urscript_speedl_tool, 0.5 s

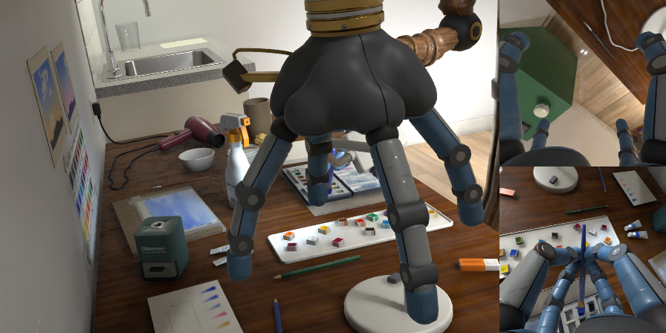R 122 401 1088, -19 63 -76, -74 42 53, 8, tips 0 -14 177, 14 2 177, 2 14 177, -13 -2 176. L 69 238 448, 0 100 0, -22 0 97, 195, tips 0 110 179, 110 0 179, 0 -110 179, -110 0 179. Base. Camera 526, -4 34 94, 99 12 0

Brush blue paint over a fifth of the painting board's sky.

speedl(in_tool([0.005, 0.004, 0.003, 0.00, 0.00, 0.00]), a=5) # right
rq_move(255) # right
set_thumb([0.000, 0.000, 0.000]) # right
set_index([0.000, 0.001, -0.002]) # right
set_middle([0.000, 0.000, 0.000]) # right
set_ring([0.000, 0.000, 0.000]) # right
speedl(in_tool([-0.001, 0.000, -0.001, 0.00, 0.00, 0.00]), a=5) # left
rq_move(0) # left
set_thumb([0.000, 0.000, 0.000]) # left
set_index([0.000, 0.000, 0.000]) # left
set_middle([0.000, 0.000, 0.000]) # left
set_ring([0.000, 0.000, 0.000]) # left
set_base([0.000, 0.000, 0.000])
